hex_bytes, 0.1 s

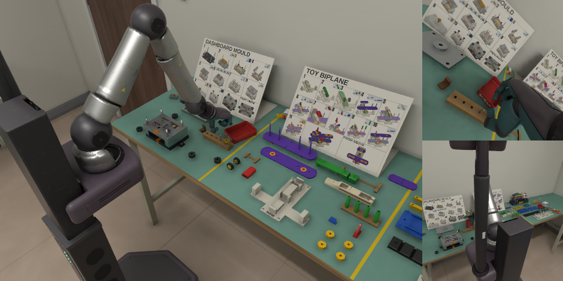R -30 859 1135, 5 100 6, 69 -8 72, 9, tips 18 29 107, 18 64 108, 7 43 74, -10 40 66, -21 40 59. Base. Camera 941, -5 63 78, 100 8 0

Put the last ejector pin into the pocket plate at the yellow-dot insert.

8047FE7FE800800800E61800800800800800800800800800800800800800800800800800800
